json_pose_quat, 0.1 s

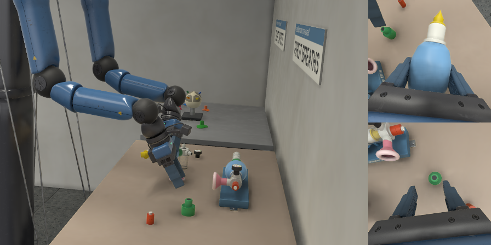R 571 -204 104, 45 18 -88, 24 -97 -7, 56. L 462 -19 108, 4 -58 -82, -87 38 -32, 74. Base. Camera 954 -1593 589, -26 94 -21, 96 27 6
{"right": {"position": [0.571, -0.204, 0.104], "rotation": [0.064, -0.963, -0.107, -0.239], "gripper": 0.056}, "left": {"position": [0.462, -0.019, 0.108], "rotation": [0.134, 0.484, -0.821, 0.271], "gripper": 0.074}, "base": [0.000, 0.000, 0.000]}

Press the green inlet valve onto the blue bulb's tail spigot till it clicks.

{"right": {"position": [0.586, -0.208, 0.081], "rotation": [0.033, -0.963, -0.117, -0.240]}, "left": {"rotation": [0.135, 0.485, -0.820, 0.271], "gripper": 0.059}}
